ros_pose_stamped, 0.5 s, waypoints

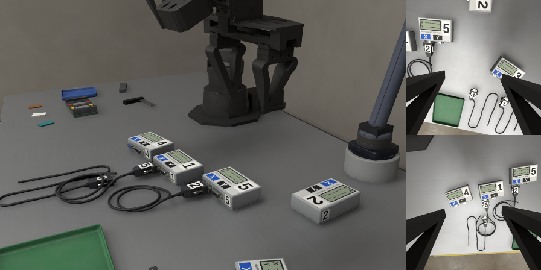R 304 -277 294, 0 4 -100, 5 100 4, 66. L 341 66 228, -2 -5 -100, -8 100 -4, 66. Camera 620 484 376, -42 -83 -37, -89 46 -3
right_pose: {position: {x: 0.3041, y: -0.2770, z: 0.2937}, orientation: {x: -0.023, y: -1.000, z: -0.018, w: 0.002}}
right_gripper: {position: 0.0660}
left_pose: {position: {x: 0.3410, y: 0.0657, z: 0.2277}, orientation: {x: 0.038, y: -0.999, z: 0.022, w: 0.010}}
left_gripper: {position: 0.0660}

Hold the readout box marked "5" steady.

right_pose: {position: {x: 0.3130, y: -0.2603, z: 0.2693}, orientation: {x: -0.023, y: -1.000, z: -0.018, w: 0.002}}
right_gripper: {position: 0.0430}
left_pose: {position: {x: 0.3381, y: 0.0576, z: 0.2149}, orientation: {x: -0.036, y: -0.999, z: 0.025, w: -0.019}}
left_gripper: {position: 0.0354}
